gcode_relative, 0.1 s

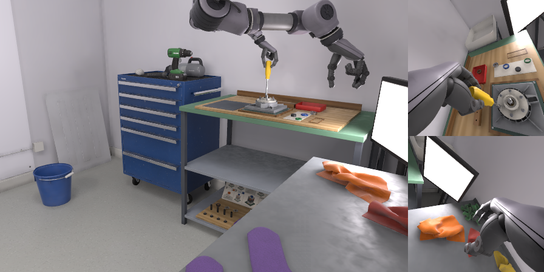R 380 -399 1119, 0 0 -100, 98 -18 0, 57, tips 15 10 125, 24 83 125, 5 83 125, -11 40 66, -27 38 60. L 437 466 1108, -2 1 -100, -97 23 2, 21, tips 14 -27 125, 22 -62 124, 5 -64 125, -12 -43 56, -28 -40 51. Base. Camera -197 -1332 1243, 14 95 -29, 99 -14 1

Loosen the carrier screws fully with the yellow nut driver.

T2 G91 G1 X0.3 Y0.4 Z0.0 A0.1 B-0.1 C11.8 S6.1
